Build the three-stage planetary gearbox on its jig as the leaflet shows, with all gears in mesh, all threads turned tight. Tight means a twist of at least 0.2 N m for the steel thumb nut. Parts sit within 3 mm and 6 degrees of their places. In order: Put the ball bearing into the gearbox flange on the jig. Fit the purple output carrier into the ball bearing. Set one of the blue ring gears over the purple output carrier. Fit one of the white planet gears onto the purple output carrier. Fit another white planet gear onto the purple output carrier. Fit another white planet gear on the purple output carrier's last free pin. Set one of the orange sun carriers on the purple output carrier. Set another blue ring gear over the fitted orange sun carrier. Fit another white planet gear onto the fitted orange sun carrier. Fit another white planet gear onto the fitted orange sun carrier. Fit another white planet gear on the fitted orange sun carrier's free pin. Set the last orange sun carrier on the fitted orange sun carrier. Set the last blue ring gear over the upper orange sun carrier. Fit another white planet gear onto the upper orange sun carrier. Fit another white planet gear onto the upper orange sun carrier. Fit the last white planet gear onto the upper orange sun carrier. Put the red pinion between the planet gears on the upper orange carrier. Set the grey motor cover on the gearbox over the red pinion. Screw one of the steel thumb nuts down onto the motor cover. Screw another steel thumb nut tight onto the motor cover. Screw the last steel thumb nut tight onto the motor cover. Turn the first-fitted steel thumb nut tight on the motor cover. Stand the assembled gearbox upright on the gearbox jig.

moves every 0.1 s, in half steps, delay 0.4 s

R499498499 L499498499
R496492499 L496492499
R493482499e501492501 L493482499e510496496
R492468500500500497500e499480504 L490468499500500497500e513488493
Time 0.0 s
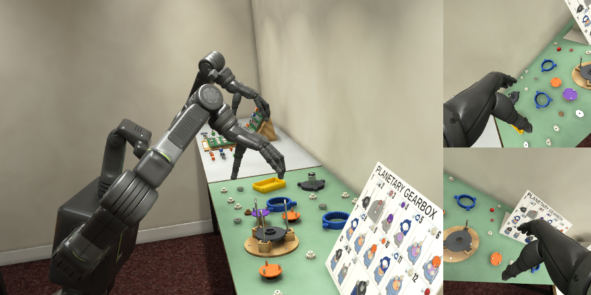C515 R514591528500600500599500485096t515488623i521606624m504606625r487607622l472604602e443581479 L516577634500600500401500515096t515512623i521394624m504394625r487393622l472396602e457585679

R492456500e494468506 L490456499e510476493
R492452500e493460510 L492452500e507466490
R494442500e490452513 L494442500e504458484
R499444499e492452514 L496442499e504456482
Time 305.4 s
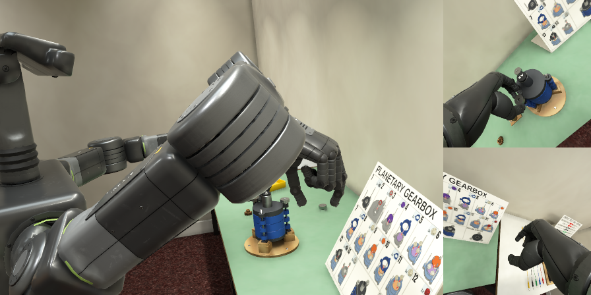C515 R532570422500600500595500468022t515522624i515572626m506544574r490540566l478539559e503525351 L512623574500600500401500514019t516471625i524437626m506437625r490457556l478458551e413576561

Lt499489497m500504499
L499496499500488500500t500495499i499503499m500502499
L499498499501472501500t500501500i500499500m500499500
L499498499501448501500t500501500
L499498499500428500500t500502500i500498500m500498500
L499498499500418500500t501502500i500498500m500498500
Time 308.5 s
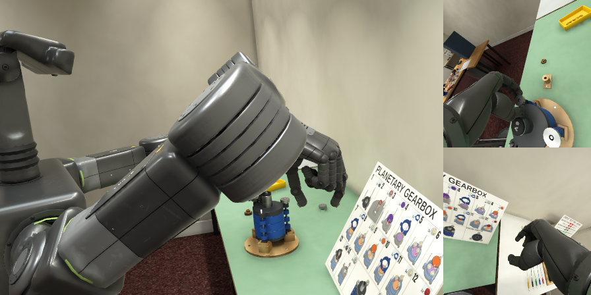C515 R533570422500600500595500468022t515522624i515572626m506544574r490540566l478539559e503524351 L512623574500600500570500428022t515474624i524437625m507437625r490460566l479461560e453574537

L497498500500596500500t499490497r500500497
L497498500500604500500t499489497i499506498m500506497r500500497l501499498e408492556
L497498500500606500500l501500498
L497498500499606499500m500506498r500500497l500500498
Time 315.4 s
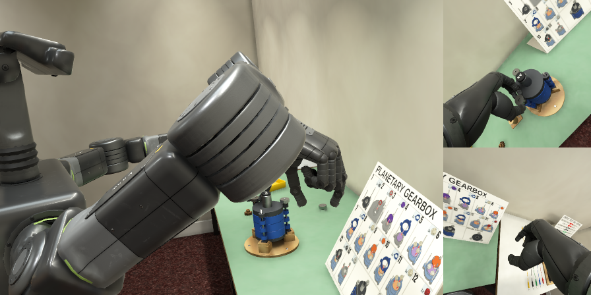C515 R532570422500600500595500468022t515522624i515572626m506544574r490540566l478539559e503524351 L512624574500600500402500518019t516472625i524437625m506438626r490458556l479459551e414576560

L500498497500410500500t501503500i500498500m500498500
L500496497500406500500i500498500m500498500
L500496497500398500500t500501500m500498500
L499496499500390500500m500497500r500501504l500500503
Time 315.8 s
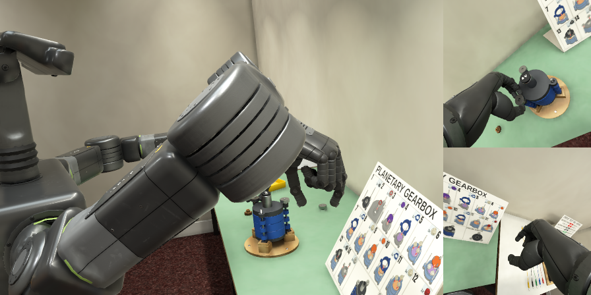C515 R532570422500600500595500468022t515522624i515572626m506544574r490540566l478539559e503524351 L512624574500600500401500483022t515473625i524436625m507436626r490458556l478459551e411574561

L501496499501384501500t499499500l501501503
L501496499501380501500r500501507l501501506e600498457
L500498497501380501500
L497496497501380501500t500499500r500500504
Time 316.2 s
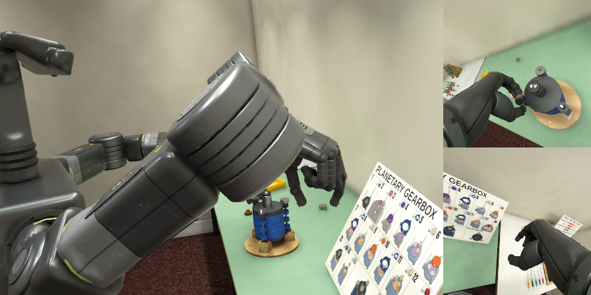C515 R532570422500600500595500468022t515522624i515572626m506544574r490540566l478539559e503524351 L512624574500600499432499426027t516476625i524433625m507434626r490458556l478459551e416573560

L496498496499388501500l500500502
L496500496499404501500
L496500496500434500500
L498500496500468500500
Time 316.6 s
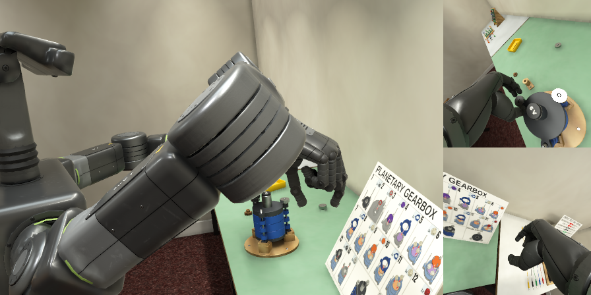C515 R533570422500600500595500468022t515522624i515572626m506544574r490540566l478539559e503524351 L512624574501600500506500400028t515476625i523433625m507432626r490460563l479460557e434573552

hold
hold
Lt501498499m500502499r500500501l501500501
Lt500494499i500504500m500506499
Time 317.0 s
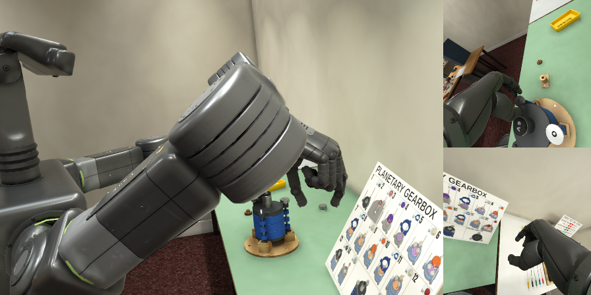C515 R533570422500600500595500468022t515522624i515572626m506544574r490540566l478539559e503524351 L512623574500600500566500425027t514474625i523433625m507432626r490460565l478460558e451574539

L497498500500504500500t500495500
L497498500500508500500t500501500i500504500m500505500
L497498500500510500500i500505500m500499500
L497498500500516500500e486494514
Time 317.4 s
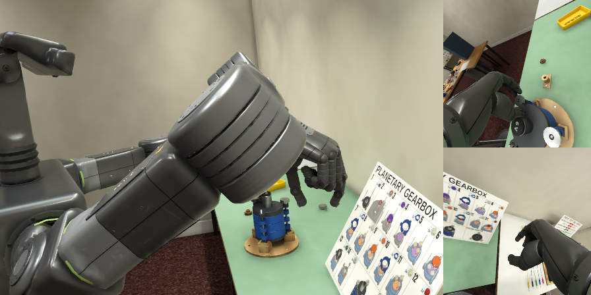C515 R532570422500600500595500468022t515522624i515572626m506544574r490540566l478539559e503524351 L512624574500600500569500428026t515474624i523433625m507433625r490460565l479461559e453574537

L499498499500524500500i500505500
L499498499500546500500t500495499i500500499m499503499
L497498497500568500500t500490498i499502499m499506499r500500498l500500498
L497498497500586500500t499487497i499503498m499507498r500500497
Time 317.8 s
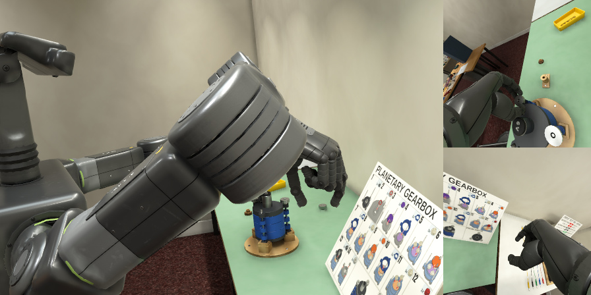C515 R532570422500600500595500468022t515522624i515572626m506544574r490540566l478539559e503524351 L512624574500600500565500424022t516474624i524438626m507436625r490460566l479461559e451575539

L496496499500598500500i499505498l500500497e412492557
L497498500500602500500r500500497
L496498502500604500500r500500497l501499498
L497498500500604500500t497490497l501499498e413498536
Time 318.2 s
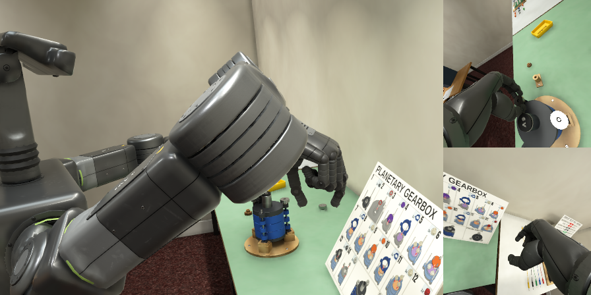C515 R533570422500600500595500468022t515522624i515572626m506544574r490540566l478539559e503524351 L512624574500600500534500406019t517472624i524438625m506437625r490460565l479460558e443574546

L496496502499604499500r500500497l500499498
L496496502499604499500
L497496503500602497500m500506498r500499497l500500498
L499496501500598497500
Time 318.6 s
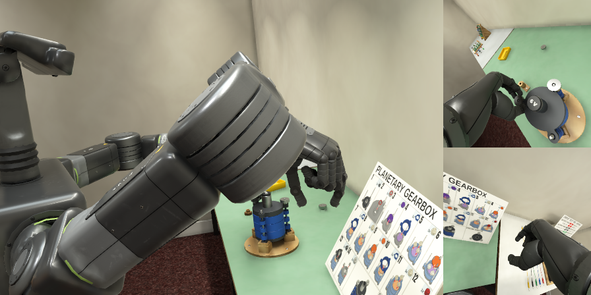C515 R532570422500600500595500468022t515522624i515572626m506544574r490540566l478539559e503524350 L512624573499600500465500406018t517472624i524439625m506437625r490460561l479460556e426573556

L497496503500592497500r500499498l500499498
L497496503500586497500
L497496503500580497500e517508497
L500496503499560499500t496491498i499505499r500499499l500500499
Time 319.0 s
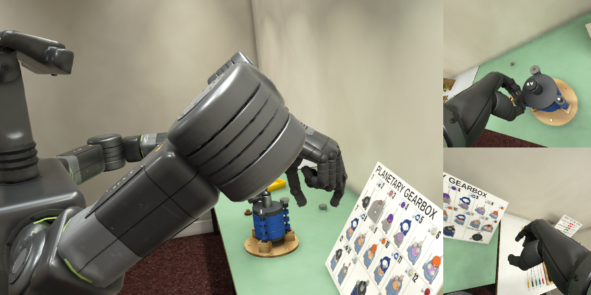C515 R532570422500600500595500468022t515522624i515572626m506544574r490540566l478539559e503524351 L512624573499600500412499452018t517471624i524438625m506437625r490459558l479459553e413574561

L500496503499530499500
L499496501
hold
hold
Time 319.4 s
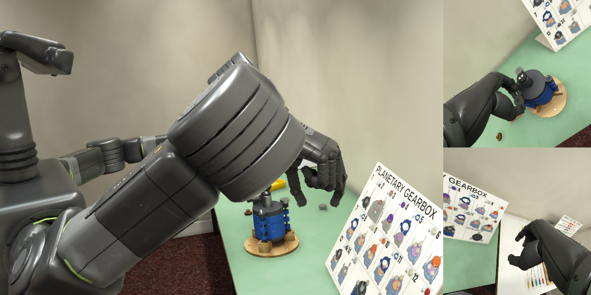C515 R532570422500600500595500468022t515522624i515572626m506544574r490540566l478539559e503524351 L512624573500600500400500503018t517471624i524438625m506437625r490459557l478458552e412576561

L499496501501496501500t498493498i500503499m500505498
L497496500501490501500t500498500i500501500m500501500
L497496500500474500500t500501500i500499500m500499500
L497498500500458500500t500501500i500498500m500499500
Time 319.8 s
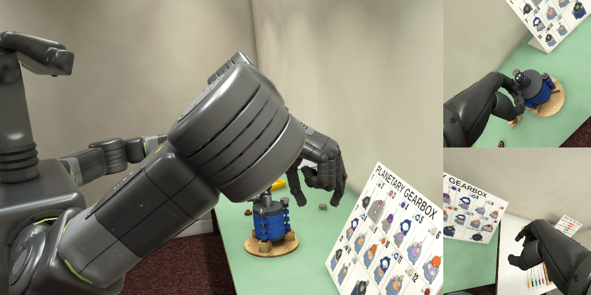C515 R532570422500600500595500468022t515522624i515572626m506544574r490540566l478539559e503524351 L512624573500600500401500516019t515472624i523439625m506437625r490458556l478459551e414577560

L499498501500438500500t500502500i500498500m500498500
L500498500500422500500t500502500i499498500m500498500
L500498497500414500500
L500496497500408500500t500500499
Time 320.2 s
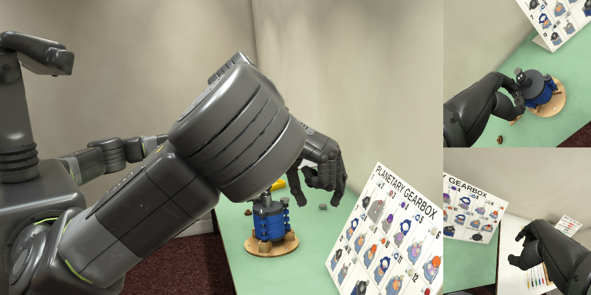C515 R533570422500600500595500468022t515522624i515572626m506544574r490540566l478539559e503524351 L512624573500600500400500504021t516473624i524437626m506436626r490458556l478459551e413576561

L501496499501402499500t500499500
L500496500501394499500
L501498499500388500500i500498500m500499500r500501502l500501501
L500496500500388500500
